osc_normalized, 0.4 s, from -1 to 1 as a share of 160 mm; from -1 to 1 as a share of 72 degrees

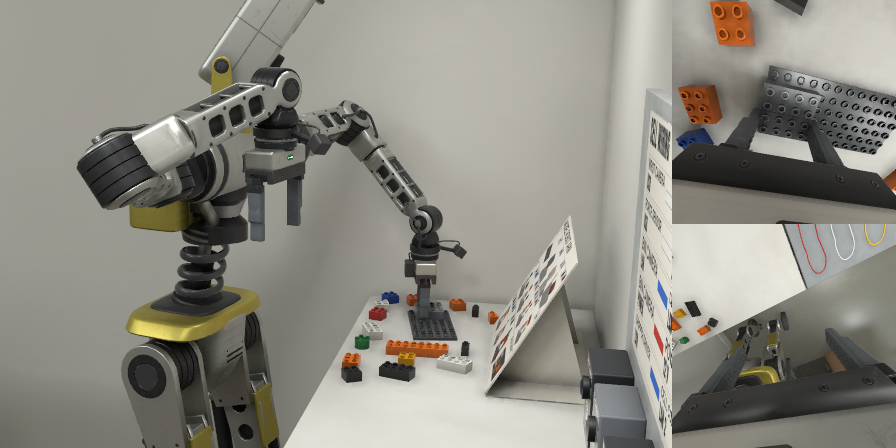R 268 -242 369, 0 0 -100, 0 -100 0, 110. L 257 516 23, -1 0 -100, 40 -92 -1, 63. Base. Camera 934 -1533 687, -39 89 -21, 91 40 1

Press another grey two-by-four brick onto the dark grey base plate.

[0.000, 0.000, 0.000, 0.000, 0.000, 0.000, -1.00, 0.007, 0.003, 0.090, 0.000, 0.000, 0.000, 0.06, 0.000, 0.000, 0.000]
